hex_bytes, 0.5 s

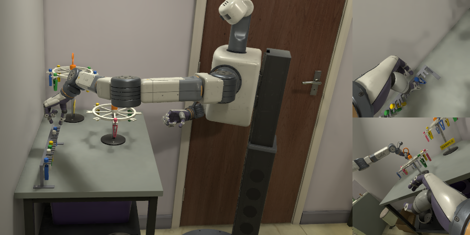R 55 674 1667, -7 20 -98, -98 -18 3, 44, tips 15 17 124, 24 76 125, 7 76 126, -10 40 66, -21 39 60. L -432 620 1444, 0 100 0, 99 0 -12, 12, tips 15 -28 124, 15 -66 125, 6 -43 74, -10 -40 66, -21 -39 60. Base. Camera 748, 3 36 93, 100 -10 0

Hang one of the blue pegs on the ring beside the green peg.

8008008008008008008CA8008008008008008008008008008008008008008008007EF7F18D4800800800DF4800800800800800800800800800800800800800800800800800800
